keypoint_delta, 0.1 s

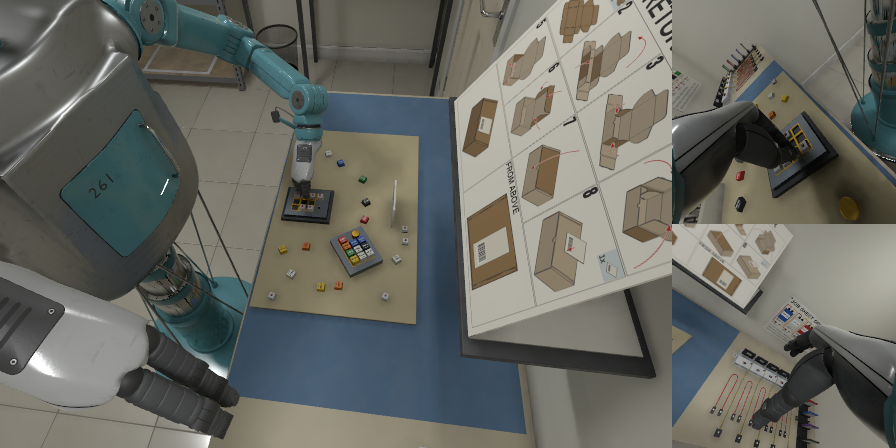R -143 288 69, 0 100 0, 95 0 -32, 96, tips 15 -12 123, 21 106 124, 4 106 125. L -102 772 623, 0 100 0, 9 0 100, 0, tips 15 -42 124, 17 -50 125, 6 -43 73. Base. Camera 818, -3 83 56, 100 3 0

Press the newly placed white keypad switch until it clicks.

R501500500 L500510501499500501499500501t501494498i501505498m501500498
